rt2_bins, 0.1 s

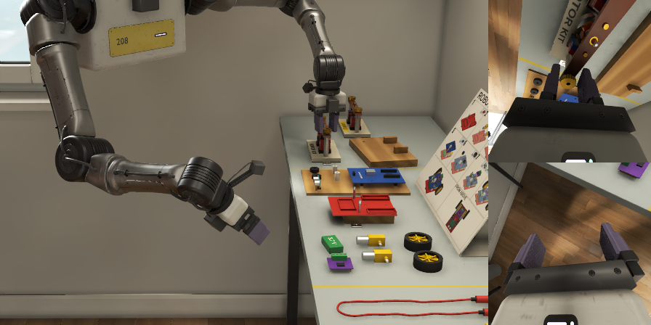R 596 -153 905, 6 66 -74, 99 -15 -5, 94. L 327 463 920, 0 0 -100, 47 88 0, 32. Base. Camera 1554 -1152 1557, -65 68 -35, 72 69 0

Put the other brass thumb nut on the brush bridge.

0 128 128 128 128 128 128 0 128 128 128 128 128 128 158 128 128 128
